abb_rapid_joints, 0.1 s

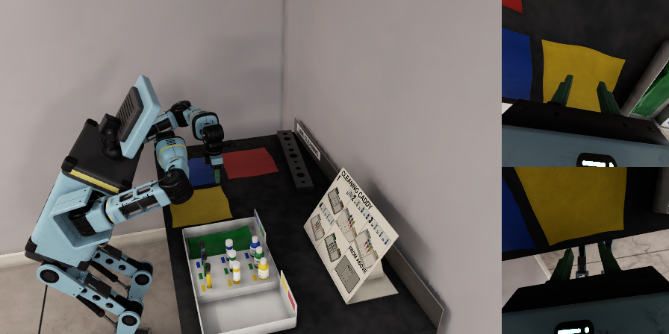R joints 139 2 -83 108 -71 92 -85, 327 69 139, 0 0 -100, 21 -98 0, 46. L joints 139 28 -91 95 -74 95 -100, 511 109 139, 0 0 -100, 21 -98 0, 46. Torso joints 341. Base. Camera 595 -1563 1216, 3 85 -53, 100 -5 -2
T_ROB_R: MoveAbsJ [139.4,1.9,-82.7,107.8,-70.7,91.5,-84.8], vmax, fine, tool0;
T_ROB_R: g_MoveTo 46.4;
T_ROB_L: MoveAbsJ [138.6,28.0,-91.4,95.4,-74.3,94.9,-100.1], vmax, fine, tool0;
T_ROB_L: g_MoveTo 46.3;
Set_torso [340.6];
Set_base [0.0,0.0,0.0];

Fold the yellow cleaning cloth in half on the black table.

T_ROB_R: MoveAbsJ [138.9,1.9,-83.2,108.0,-71.3,91.2,-84.8], vmax, fine, tool0;
T_ROB_L: MoveAbsJ [138.2,28.1,-91.6,95.8,-74.8,94.5,-100.0], vmax, fine, tool0;
Set_base [0.0,-0.1,0.0];
